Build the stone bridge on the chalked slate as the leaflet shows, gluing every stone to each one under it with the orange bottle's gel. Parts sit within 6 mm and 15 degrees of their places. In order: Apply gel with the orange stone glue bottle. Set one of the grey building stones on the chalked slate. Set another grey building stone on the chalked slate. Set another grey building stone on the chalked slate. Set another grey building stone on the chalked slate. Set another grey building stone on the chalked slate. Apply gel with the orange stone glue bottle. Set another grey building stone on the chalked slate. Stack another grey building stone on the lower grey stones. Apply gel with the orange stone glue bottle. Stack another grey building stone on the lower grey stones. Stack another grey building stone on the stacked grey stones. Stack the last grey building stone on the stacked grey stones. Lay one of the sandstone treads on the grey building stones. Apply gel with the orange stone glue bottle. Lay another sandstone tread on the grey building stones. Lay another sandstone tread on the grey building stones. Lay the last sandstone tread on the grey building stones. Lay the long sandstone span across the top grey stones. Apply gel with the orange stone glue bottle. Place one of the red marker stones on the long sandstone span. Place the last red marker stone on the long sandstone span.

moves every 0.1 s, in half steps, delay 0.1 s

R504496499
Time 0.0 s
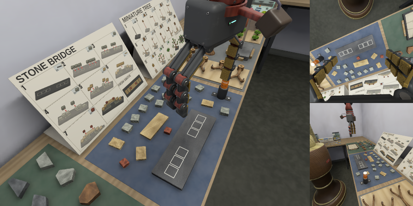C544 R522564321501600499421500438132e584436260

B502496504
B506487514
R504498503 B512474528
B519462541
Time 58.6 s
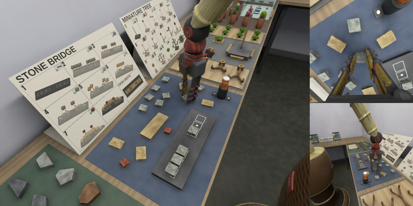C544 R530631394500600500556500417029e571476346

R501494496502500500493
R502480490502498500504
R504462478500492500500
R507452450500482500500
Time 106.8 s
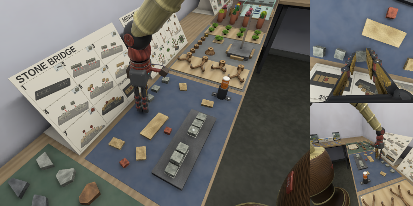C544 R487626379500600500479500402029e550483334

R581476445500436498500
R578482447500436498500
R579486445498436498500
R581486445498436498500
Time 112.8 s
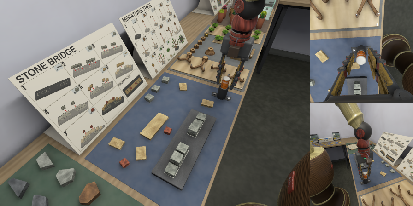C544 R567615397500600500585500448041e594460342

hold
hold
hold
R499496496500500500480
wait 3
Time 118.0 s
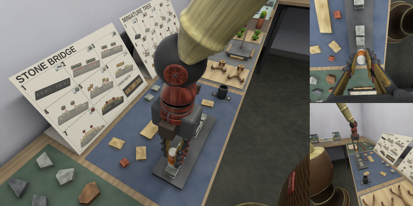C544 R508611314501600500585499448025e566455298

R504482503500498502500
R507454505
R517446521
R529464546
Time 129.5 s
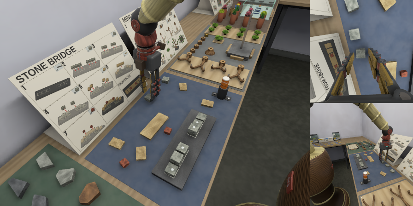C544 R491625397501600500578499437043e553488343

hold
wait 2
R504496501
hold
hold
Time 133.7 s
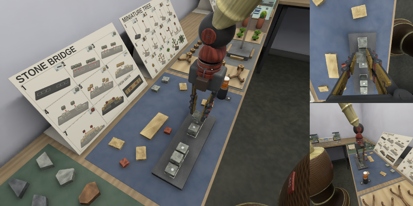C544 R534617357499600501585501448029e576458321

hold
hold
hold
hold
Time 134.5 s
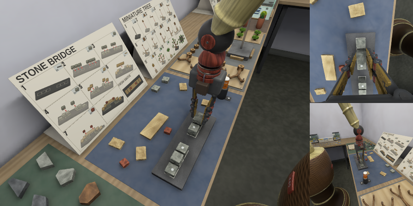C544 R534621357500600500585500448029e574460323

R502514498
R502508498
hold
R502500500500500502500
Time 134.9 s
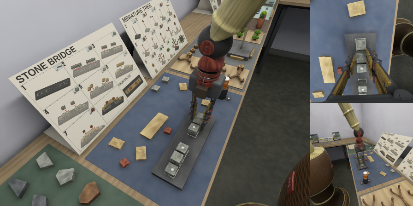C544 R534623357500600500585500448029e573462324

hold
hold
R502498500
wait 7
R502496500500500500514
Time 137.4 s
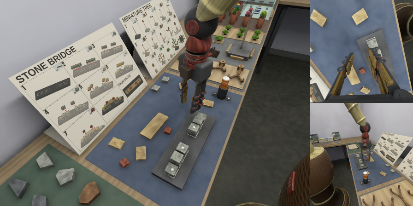C544 R524616372500600500552500415043e571464330

R447510580500566502500
R445512580502566500500
R445512580502566500500
R444514579502566502500
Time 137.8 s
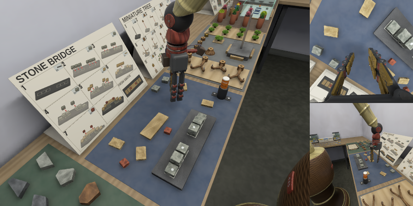C544 R512619390501600500507500400043e564475340

R445514580502566502500
R448512578502566502500
R456512565502556502500
R470510544502540502500
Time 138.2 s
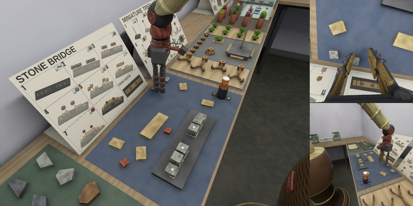C544 R502622405500600499465500406043e559485347

R484506522502522502500
hold
R500498498502502500500
hold
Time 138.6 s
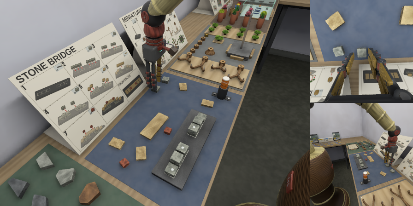C544 R497624411500600500447500415043e557491350

hold
R500500498
R503512496
R503526494
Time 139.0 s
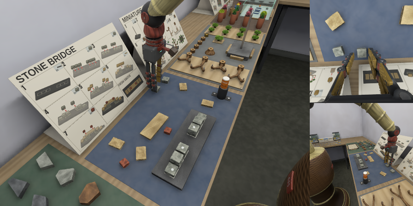C544 R497625411500600500447500415043e556492350

R503528494
R501518496
hold
hold
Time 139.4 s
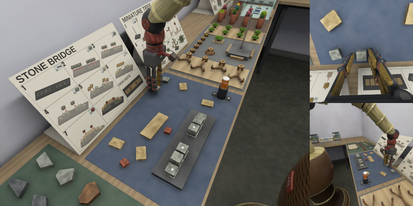C544 R497630411500600500447500415043e556494351

R502496498
hold
R500498498500500500480
R500496498
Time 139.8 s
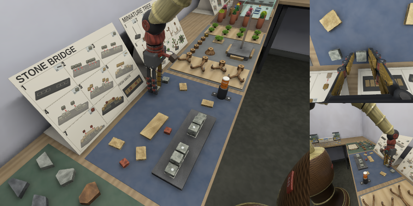C544 R498631411500600500447500415043e556495351

hold
hold
hold
hold
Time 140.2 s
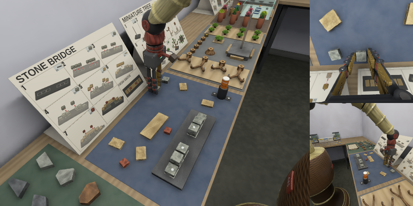C544 R497631411500600500447500415033e556494351

hold
hold
R502494498500500500493
R503478492500494500504
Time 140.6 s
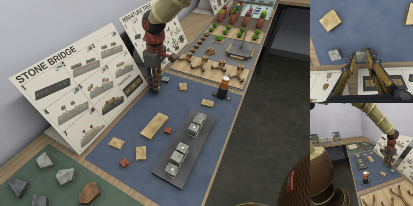C544 R498631411500600500447500415029e556494351

R505462481500486500500
R513458447500468500500
R523464415500452500500
R528472395500444500500
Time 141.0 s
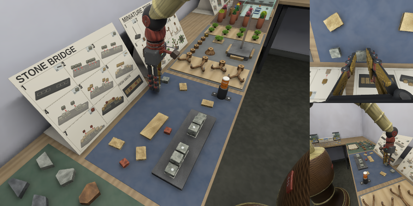C544 R499625404500600500462500408029e558484345

R527474393500442500500
R527478393500442498500
R527478393498442498500
R527478393498442498500
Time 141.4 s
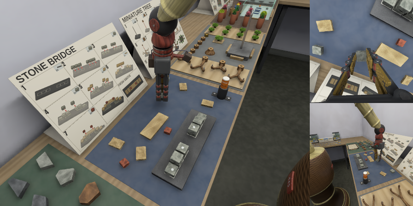C544 R504620384499600501498501400029e561475336

R529478393498442500500
R529478393498442500500
R529478393498442498500
R527482393500442498500
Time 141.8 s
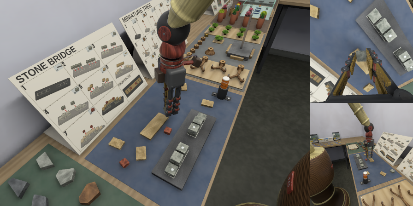C544 R510616362499600501539501408029e565465323

R527486393500444500500
R528490397498446500500
R526494407498448500500
R520500432498460500500
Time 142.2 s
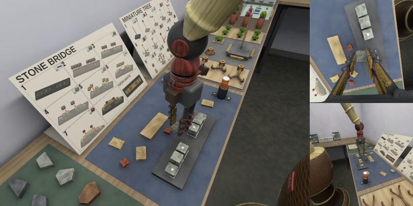C544 R515613340499600501572501431029e568457311

R513502458498474500500
R505502483498488500500
R503500494
hold
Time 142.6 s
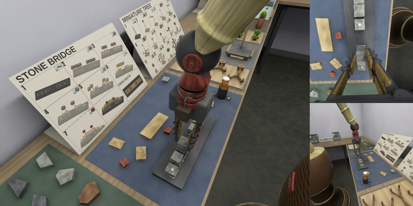C544 R517614329500600500586500448029e569456306

hold
hold
hold
R504496503
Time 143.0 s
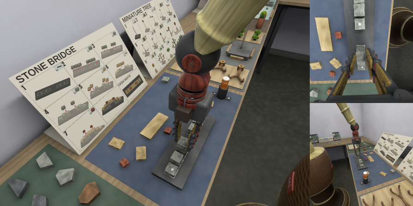C544 R517614329500600500585500448029e569456306

hold
hold
hold
R502508500
R500516502
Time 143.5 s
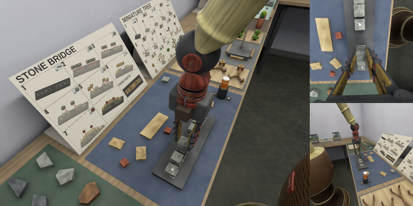C544 R518614329500600500585500448029e569456306

R500520502
R500514502
R504510501
R504504501
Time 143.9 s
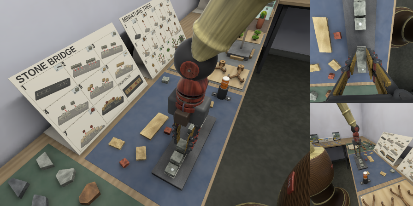C544 R517619330500600500585500448029e567459307

R502500500
hold
hold
R502500500500500500514
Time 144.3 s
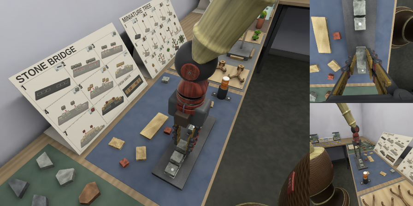C544 R517619330500600500585500448029e566459307

hold
hold
hold
hold
hold
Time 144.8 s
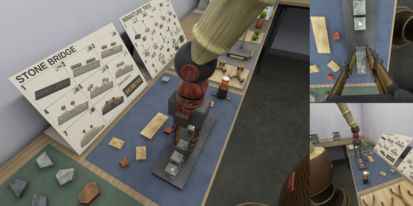C544 R517620330500600500585500448042e566459307

hold
hold
R502484500
R502464502500504500500
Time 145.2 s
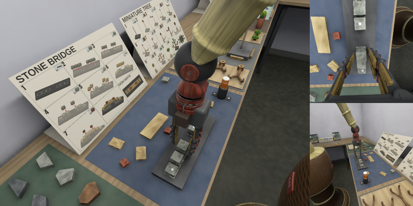C544 R517619330500600500585500448043e567459307

R500454524500514500500
R499460565500530500500
R495476599498540500500
R493492612498544500500
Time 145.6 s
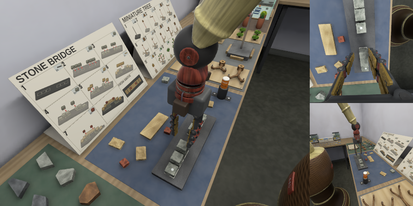C544 R517612335500600500579500439043e570456309

R492506614500546500500
R493512612502546500500
R493514612502544500500
R495514613502544500500
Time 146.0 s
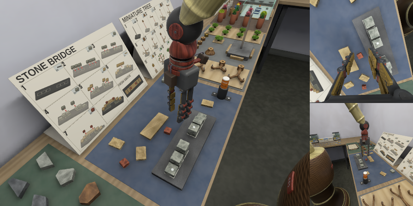C544 R515613359500600499556499417043e568461321

R492514614502546500500
R493514612502546500500
R493516612502544500500
R491514612502544500500
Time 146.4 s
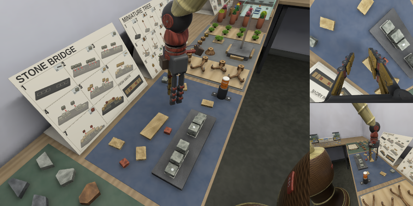C544 R513617386500600499522499402043e566472338

R491514610502544500500
R491514610502544500500
R491514608502544500500
R492514604502542500500
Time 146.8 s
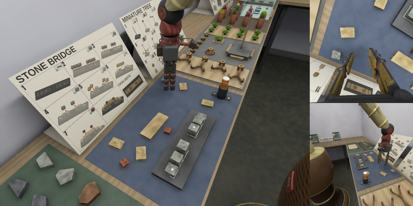C544 R511620406500600499494499400043e564481348

R495512586502536500500
R496512558504526501500
R497506528504514501500
R499500508
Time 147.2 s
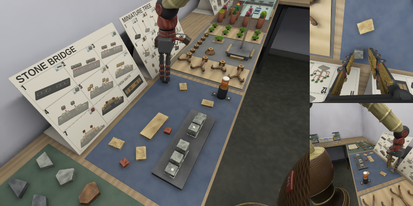C544 R510624425500600499468499405043e563493358

R500496498502502502500
hold
hold
R500512498
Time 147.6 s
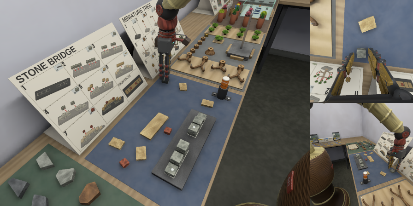C544 R509625426499600500465500406043e563494358

R502526498
R503530496500502498500
R500518498
hold
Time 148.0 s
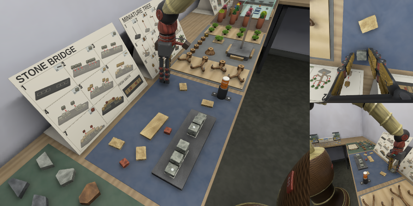C544 R510629426500600500465500406043e563497359

hold
hold
hold
hold
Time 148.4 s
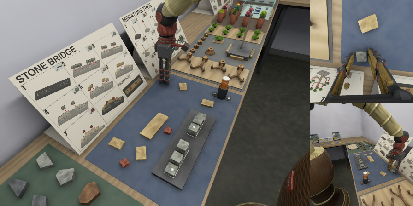C544 R510630426500600500465500406043e562497359

R499496496
hold
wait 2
R501496496500500500480
hold
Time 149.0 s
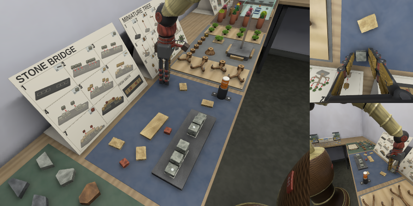C544 R509631426500600500465500406043e562497359

hold
hold
hold
hold
hold
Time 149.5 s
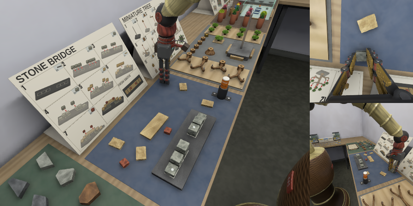C544 R509631426500600500465500406030e562497359

hold
hold
R502496498500500500493
R503488494500496500504
R504472489502492500500
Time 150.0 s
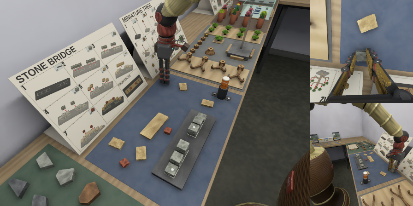C544 R509631426500600500465500406029e562497359

R508460467502480500500
R518458434500464500500
R524466407498454500500
R526470399500450500500
